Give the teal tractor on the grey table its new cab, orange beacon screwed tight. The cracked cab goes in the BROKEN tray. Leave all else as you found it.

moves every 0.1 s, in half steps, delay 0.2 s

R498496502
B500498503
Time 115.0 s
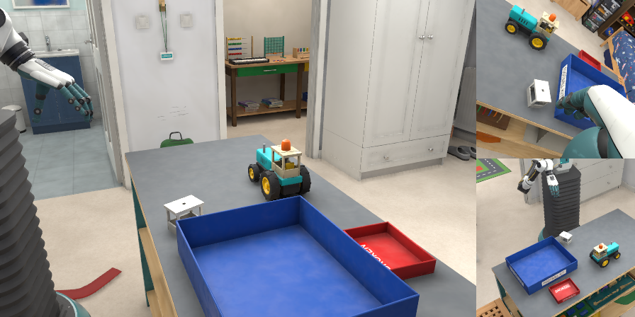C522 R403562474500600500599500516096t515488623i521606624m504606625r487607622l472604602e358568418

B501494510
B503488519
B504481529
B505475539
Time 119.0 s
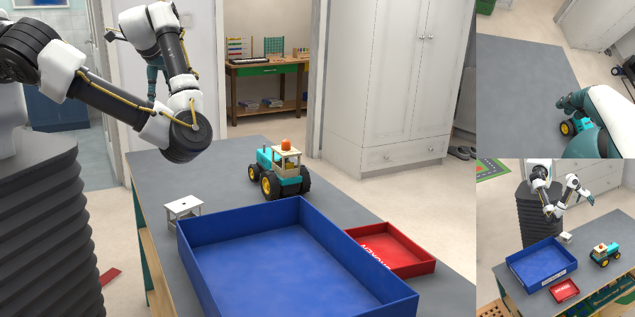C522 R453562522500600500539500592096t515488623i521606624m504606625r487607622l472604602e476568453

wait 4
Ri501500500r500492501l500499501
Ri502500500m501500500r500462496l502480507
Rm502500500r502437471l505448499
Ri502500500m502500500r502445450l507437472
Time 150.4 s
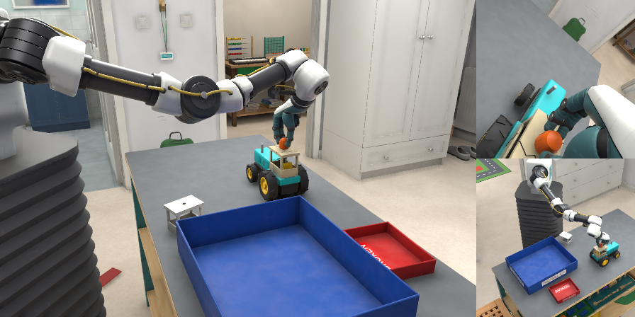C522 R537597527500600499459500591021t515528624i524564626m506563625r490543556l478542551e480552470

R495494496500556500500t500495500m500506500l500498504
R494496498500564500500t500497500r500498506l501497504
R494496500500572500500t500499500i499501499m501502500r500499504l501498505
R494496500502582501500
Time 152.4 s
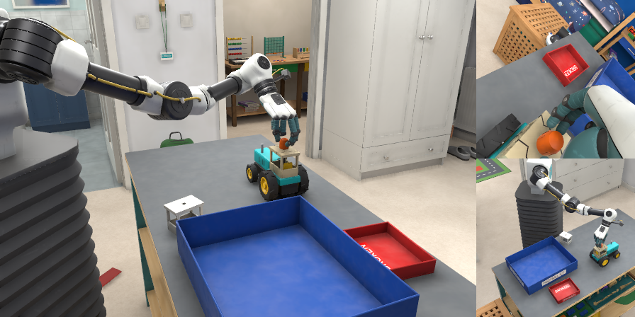C522 R537597528500600500560500420033t515522624i523571625m507571625r490541566l479539560e460557496

hold
R495496496t500505500i500491500m500496500
R495498496
Ri500494500
Rt500504500i500503500m500496500
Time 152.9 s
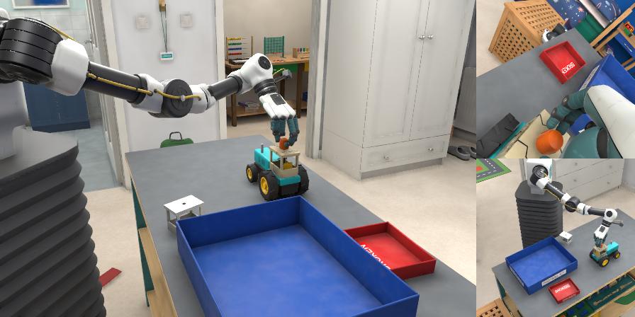C522 R537597528500600500559500420026t515526624i524566625m507568625r490541566l479539560e460557495

Rt500499500m500496500
R497496497500498500500
R497498497500492500500t501503499i500497500m500499500r500500499
R497498497500482500500t501510498i499494499m500498499r500500497l500500498
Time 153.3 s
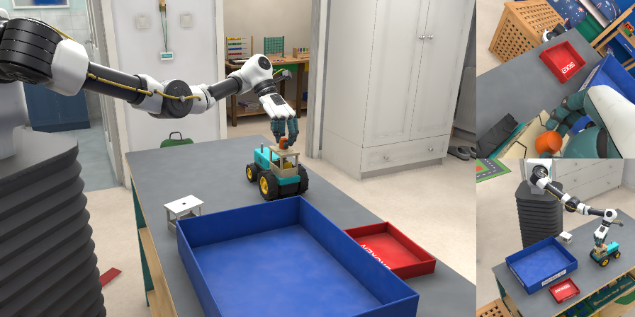C522 R537597528500600500560500420025t515527624i524568625m507565625r490541566l479539560e460557495

R497498497500460500500t501511498i499494499l501500497
R497498497500438500500i499495499m500497498r500500497
R497496497500426500500t500510498i500494499m499495498r500500497l501501497
R497498497500412500500t500513496i499493498m499494497r500500497
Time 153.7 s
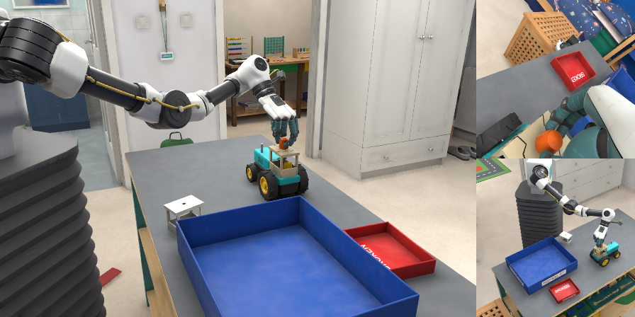C522 R536597527500600500575500433021t515529624i523566625m507564625r490541564l479539557e459563492

R497498497500396500500m500494498r500500497l500500498
R497496497500388500500t500513496i499492498m500494498r500500497l500500498
R497496497500384500500t500515496i499491498m500493498l500500498
R497496497500384500500t500517495i499490497m500492497r500501497l500501498
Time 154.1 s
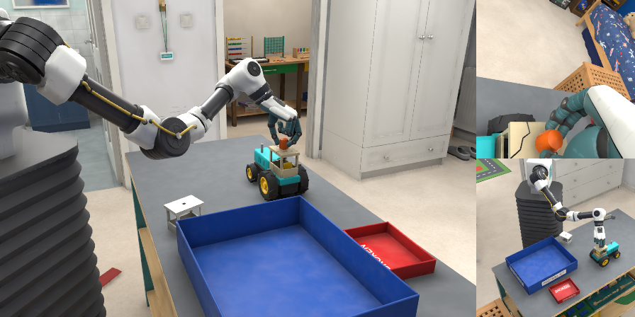C522 R537597527500600499600500493019t516530624i523566625m506564624r490541560l479539555e460577476

R496496499499386502500i498489497m500491497l500501498
R496496499501392502500
R498496499501398502500r500501498l500501499
R499496498501402502500
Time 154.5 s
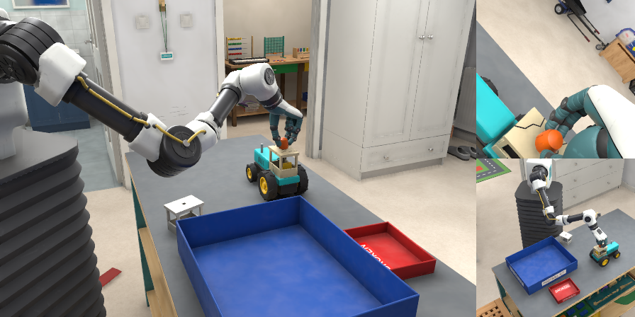C522 R536597527501600498573501568019t515530624i524565625m506564624r490541557l479540552e469577454

R501496498501404502500
R501496498501412502500
R501496498502424501500
R498496499502436501500
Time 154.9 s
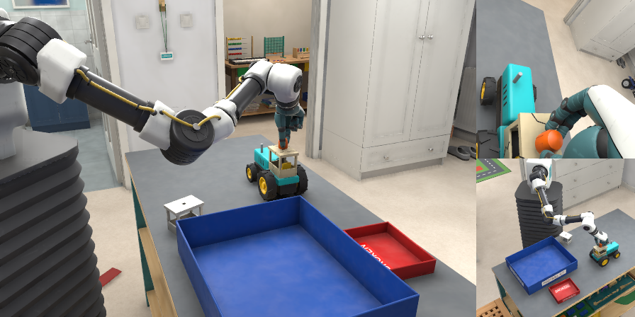C522 R537597527500600499513501599019t515530624i523565625m506563624r490542556l478541551e477567450

R501496498500442500500
R498496499500448500500t500516495i499491497m500493497r499501500l500501499
R496496499500466500500t500514496i499492498m500494498
Rt500513496i499493498m500495498
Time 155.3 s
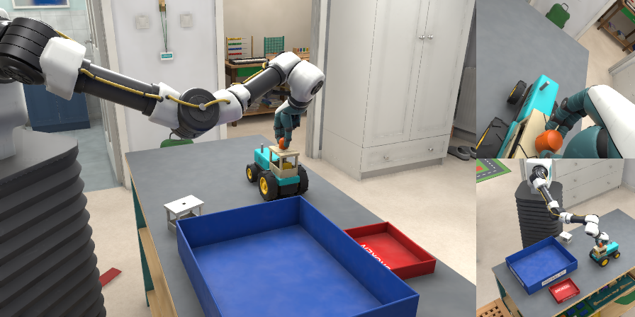C522 R537597527500600500468500595019t515530624i523565625m506563625r490542556l478541551e480558463

Rt500512496
hold
hold
hold
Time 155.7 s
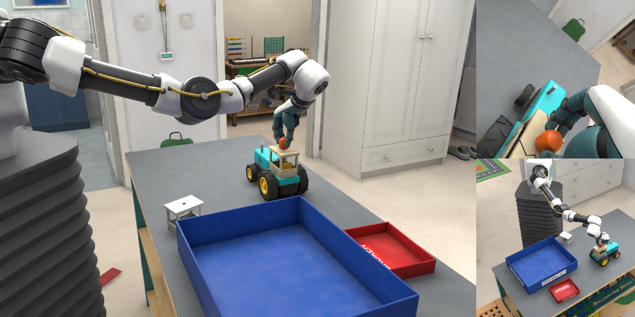C522 R537597527500600500458500591019t515530624i524565625m506564625r490543556l478542551e480553469

Rm500495498
Rt500507498i500496499m500497499
R494494498t500501500i500499500m500499500
R496494499501504498500t500498500i500502500m500502500
R496494499501510498500t500496500i500504500m500504500
R497494497500526500500i500505500m500505500
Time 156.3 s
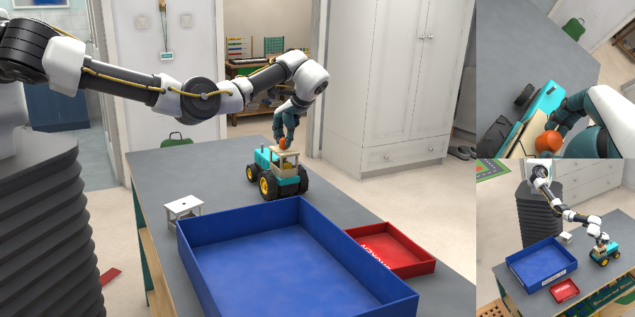C522 R537597527500600500459500591020t515529624i524565625m506564625r490543556l478542551e480553469

R495494496500546500500t500497500
R495496496500562500500m500503500r500500503l500499501
R492496498500570500500t500498500r500499504l501498505
R494496500500580500500m500502500r500498507l501497505
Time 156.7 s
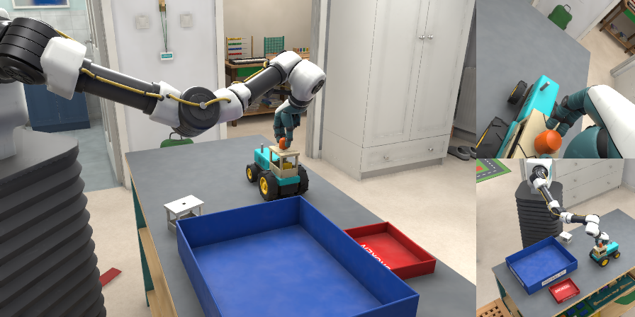C522 R537597527500600499481501598030t515525624i524570625m506569625r490543556l478542551e479562457

R494496500501588498500l501498506
R495496503502594499500r500500503l500500503
R495496503502600501500r500500502l500500503
R496496501502604501500r500500502
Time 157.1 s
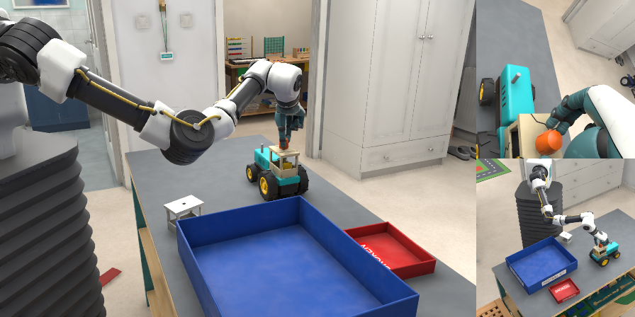C522 R537597526500600499530501595032t515523624i524570625m506571625r490541562l478539556e477568448

R496498501500610500500
R498498501498614499500l501500501
R498498501498616499500r500499501
R498496501498616499500
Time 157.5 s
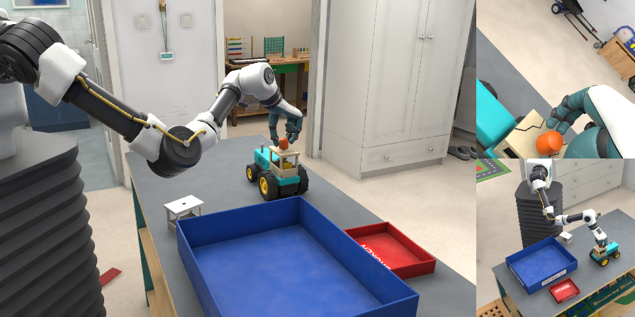C522 R536597527500600501591500541032t515523624i524570625m506571625r490541565l478539559e465579461

R496496501498616501500
R496496501498606501500
R496496501498590499500
R496496499498576499500
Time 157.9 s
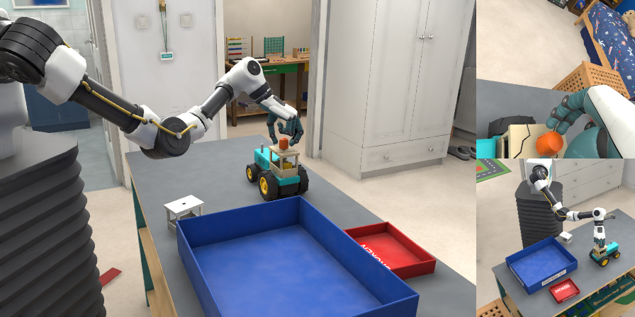C522 R537597527500600500593500462032t515523624i524570625m506571625r490540566l479539559e459572484

R496496499500564500500
R496496499500540500500
hold
R496496499500502500500
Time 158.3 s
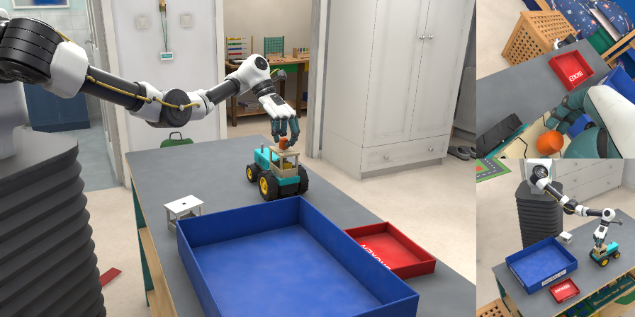C522 R537597528500600500562500421032t515523624i524570625m506571625r490540566l479539559e460558495

hold
hold
R497496497t500504501i500495500m500496501
R495496496t500509501
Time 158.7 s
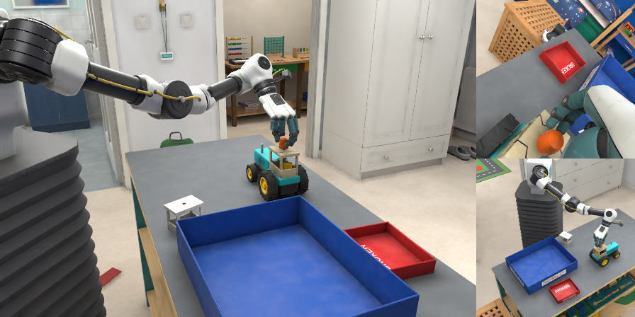C522 R537597528500600500560500420032t515523624i524570625m506571625r490540566l479539559e460558495

Rt500504500i500495500m500496500
Rt500505500i500499500m500494500
Rt501504499i499497499m500497499
Rt501511497i499495498m500495498r500500498l500500498
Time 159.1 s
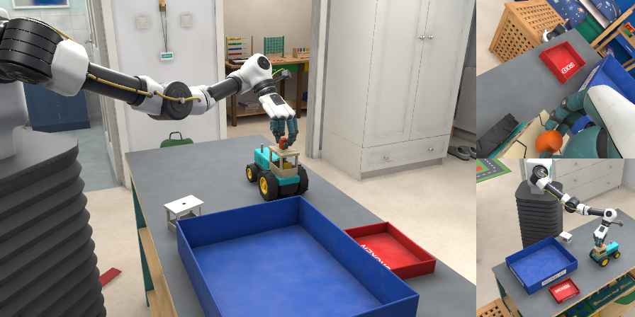C522 R536597527500600500560500420023t515528625i524566626m506566625r490540566l479539559e460558495

R497498497500492500500t502516495i499492498m500494497r500500497
R497498497500482500500l501500497
R497498497500458500500r500500497
R497498497500438500500t501514496r500500497l501501498
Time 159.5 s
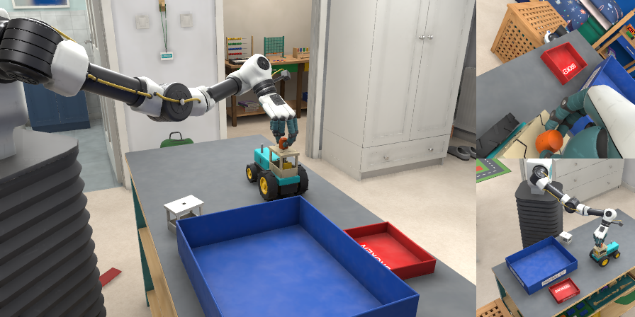C522 R536597527500600500563500422020t515530624i524566625m506565625r490540564l478539558e460559494

R497498497500424500500t501515496i499492498m499493498l501500498
R497500497500408500500t501517494i498490497m499492497r500500497l500500498
R497500497500394500500t501519494m499491497l500500498
R497498497500386500500t501520493i498489497r500501497l500500498
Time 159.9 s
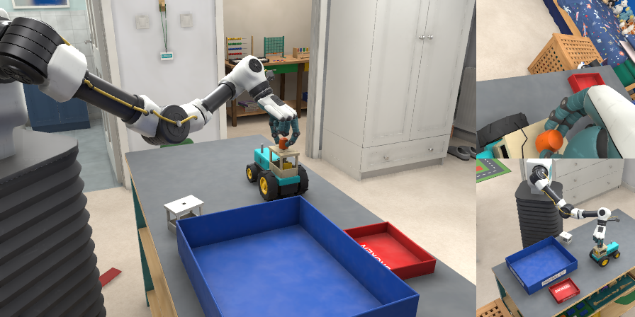C522 R536597527500600500594500465019t515531624i524565625m506565625r490540561l479540555e459574480

R497498497499384502500l500501498
R497498497499384502500r500501498l500501498
R496498499499384502500
R496498499502390501500
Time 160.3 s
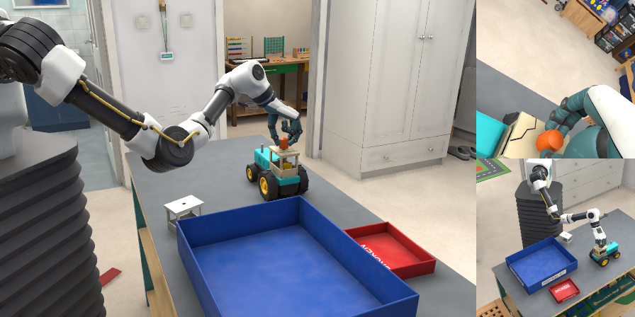C522 R536597526500600499589500545019t515531624i524565625m505565625r490541558l478540552e467578458

R496498499501398502500r500501499l500501499
R499498498501404502500
R499498498501406502500
R501498498499412502500t501519494r499502499
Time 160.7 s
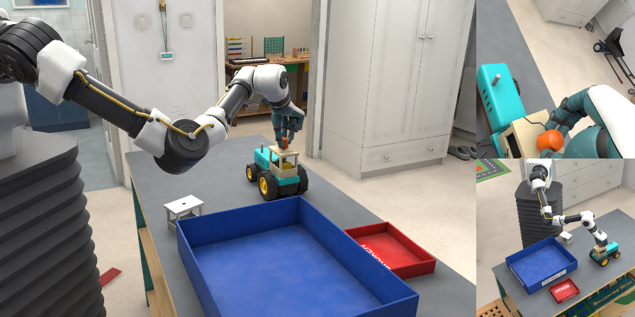C522 R536597527501600499543501590019t515531624i524565625m505565625r490541557l478541551e474572448

R500498500500422500500
R498498501500434500500
R501498498500438500500
R498498499500450500500
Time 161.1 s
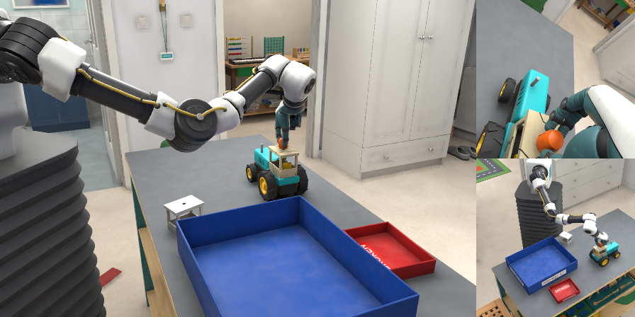C522 R537597526500600500485500599019t515531624i524565625m505564625r490543556l478542551e479563455

R496498499500474500500
hold
hold
R497494495t500516495i499491497m501493497
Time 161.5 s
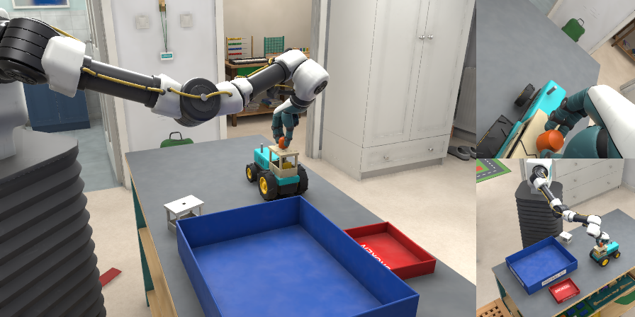C522 R537597527500600500458500591019t515531624i524565625m505564625r489543556l478542551e480553468

R497490497t500506498i499497499m500497499
R497490497499508498500t500499500i500501500m500501500
R497492497501518498500t500497500i500503500m499503500
R497492497501540498500t501496500i500505500m500505500
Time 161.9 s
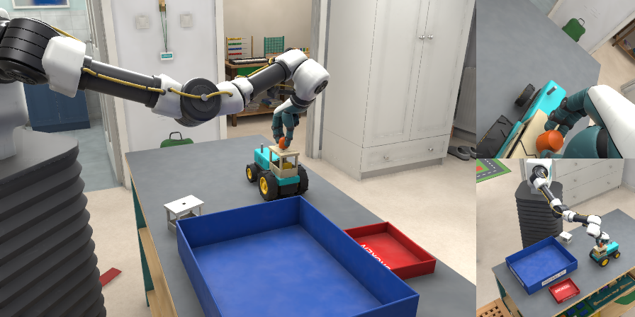C522 R537596527500600499460500592021t514529624i524566625m505565625r489543556l478542551e480554467

R495494496500560500500t501494500i500506500m500506500r500499502l500499501
R492496498500570500500i500503500m501503500r500498506l501498505
R494496500502578501500r500498504l501498504
R496496501502586501500r500499507l501498504
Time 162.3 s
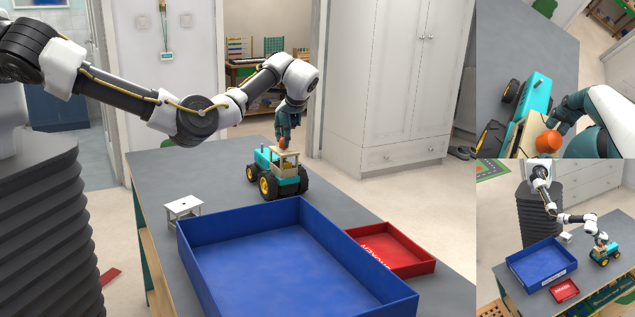C522 R537596526500600499490501599031t515525624i524571625m505571625r490543557l478541551e480561458

R496498501502592501500r500499505l501499504
R496496501500596500500r500499505
R495496503500604500500r500500502l500501503
R495496503500610500500r500500501l500500501
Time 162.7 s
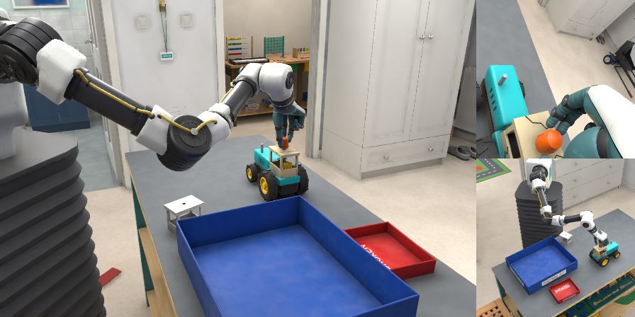C522 R536596526500600500557500582033t515523624i524571625m506571625r490540565l479539558e474572448

R496498501500612500500l500500501
R498498501498614499500
R498498501498616499500
R496498501498616499500
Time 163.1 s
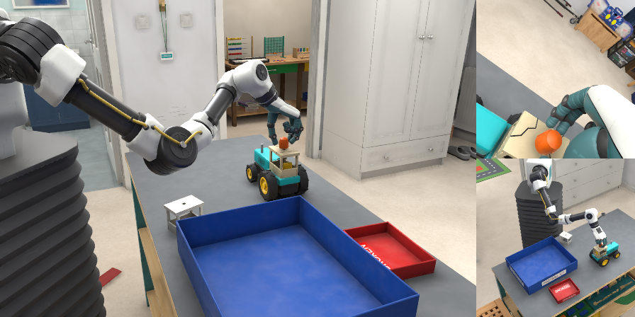C522 R536596527500600501596500528033t515523624i524571625m506571625r490540566l478539559e466578459

R496496501498612499500
R496496501498596501500
R496496501498578501500
R496496499498570499500
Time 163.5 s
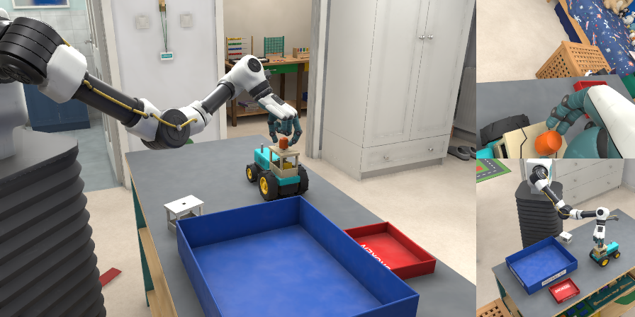C522 R536596527500600501583500444033t515523624i524571625m506571625r490540566l478539559e459569486

R496494499500548500500
R497494497500520500500
hold
hold
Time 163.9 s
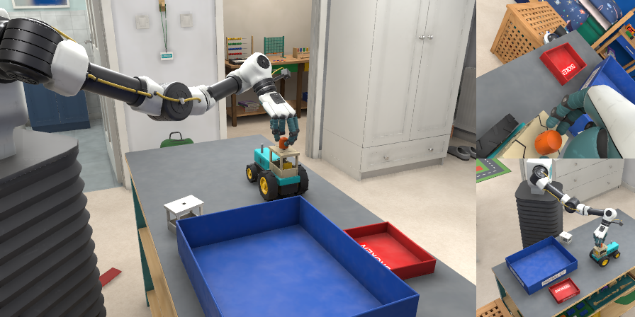C522 R536596527500600500560500420033t515523624i524571625m506571625r490540566l478539559e460559494

R496498499t500503500i499497500m500497500
R496500501t500504500i499495500m500495500
R496500501t500504500
Rt500504500i500495500m500495500
R498498499500492500500t500504500i501500500m500495500
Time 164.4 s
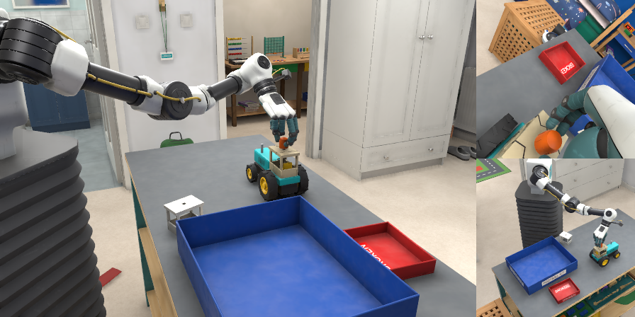C522 R536596527500600500560500420027t515525624i523568625m506567625r490540566l478539559e460558495

R496498499500482500500i500501500
R497498497500458500500t500503499i500498499m500499499
R497498497500436500500t501511497i499493499m500496498r500500498l501501498
R497498495500424500500t501519494i499489497m500492496r500500497
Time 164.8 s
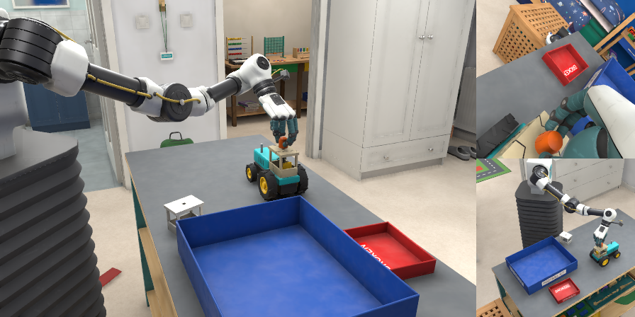C522 R536597528500600500564500423022t515528624i524566625m506564626r490540566l478539559e460560494

R497498497500410500500t501520493m500491496l501501497
R497498497500396500500t500517495i499491497m500493497r500500497
R497496497500386500500t500514496i499493498m500494498r500500497l500500498
R497496497500384500500t500516495i498491497m500493497l500500498
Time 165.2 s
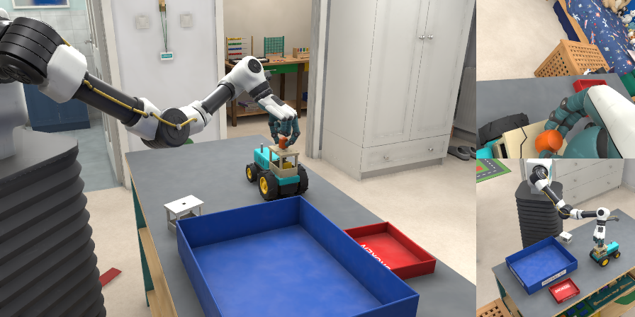C522 R536597527500600500594500466019t516530624i524564625m506563624r490540564l479540557e459574480

R497496497500386500500t501518494i498490497m500492497r500500497l500500498
R497496497499388502500l500501498
R498496499501392502500r500501497l500501498
R498496499501396502500r500501497l500501498
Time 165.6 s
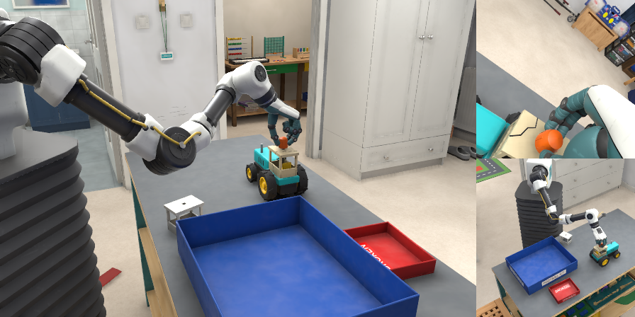C522 R536597527501600499589500545019t516530624i524565625m506563624r490540561l479540555e467578458

R499496498501402502500
R501496498501406502500
R501496498501412502500r500501499l500501499
R501496498502424501500
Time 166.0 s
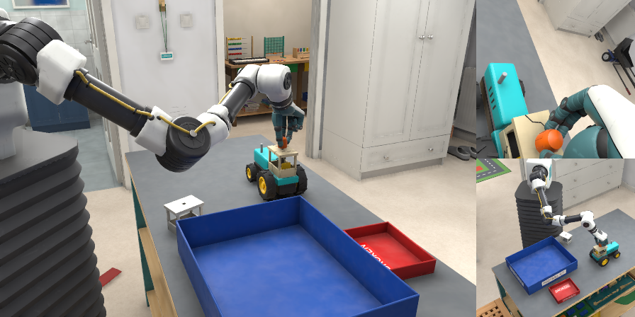C522 R536597527500600499527501596018t516530624i524565625m506563624r490541557l478541552e477567450

R498496499500436500500
R498496499501440498500
R498494499500450500500t501516495i498491497m499493497r500501499
R496490499500472500500t500512496i498493498m499494498
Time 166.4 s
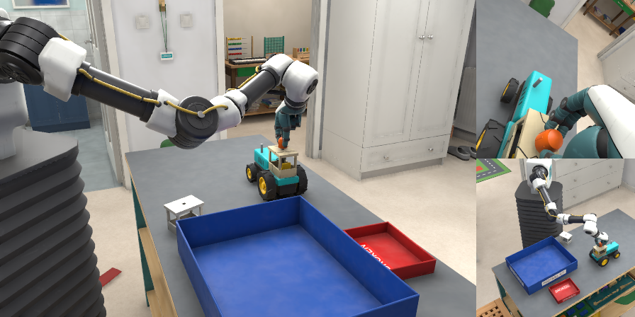C522 R537597526500600499481501598018t516530624i524565625m507563624r490542556l478542551e480561459

R496486499t500511497m500495498
R495484496
R497480497i499493498
R497484497
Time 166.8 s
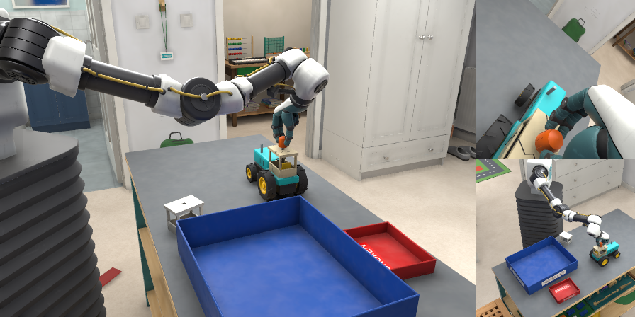C522 R537596527500600500458500591019t515530624i524565625m506563624r490543556l478542551e480553469

R496486499
hold
hold
hold
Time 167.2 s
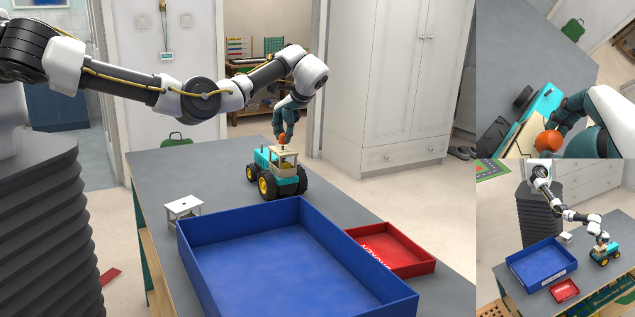C522 R537593527500600500458500591019t515530624i524565625m506563624r490543556l478542551e480552468

R491484493500506500500
R484474491500512500500
R475478485501524498500
R464490481500532500500
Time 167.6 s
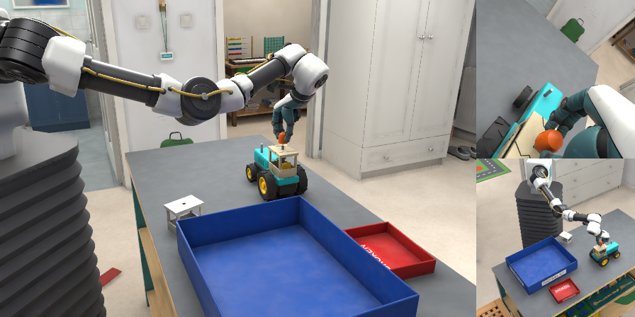C522 R536592526500600499461501592019t515530624i524565625m506563624r490543556l478542551e481555464

R456496479502538501500t501513496
R450498478502546501500t502515496i499491498m500494498
R444500476500552500500t502518494i498490497m499492497
R443520475500558500500
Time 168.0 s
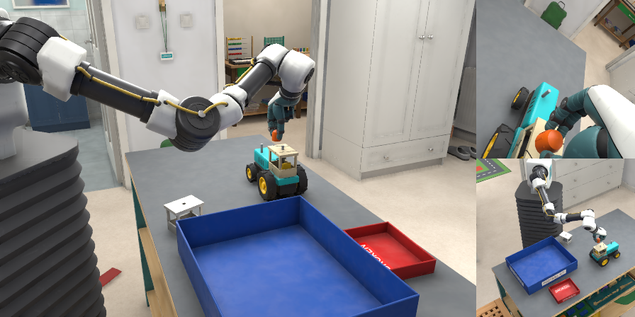C522 R531590523501600499480501598019t515530624i524565625m506563624r490543556l478542551e481562449

R444544478502562501500
R448572479501562502500
R450588478501562502500
R449594473502558501500
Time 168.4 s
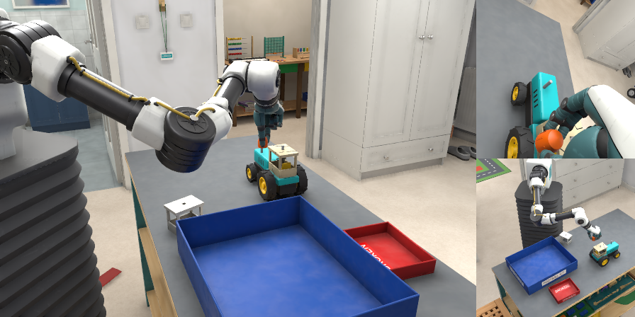C522 R520595518501600499520500598018t515530624i523565625m505563624r490543556l478542551e480560424

R447592468502556501500
R443590465500554500500
R443582465498550499500
R450574469498540499500
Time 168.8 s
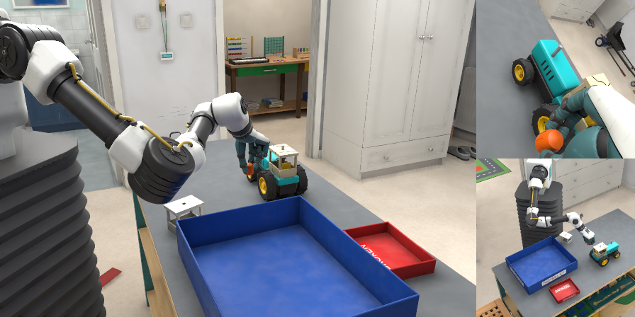C522 R508617512500600501562500578018t515530624i523565625m505563624r490543556l478542551e463579416

R463564477498528499500
R479548488500516500500t501516495i499490497m501494498
R491536495t500511497i499492498m501496499
R500524500
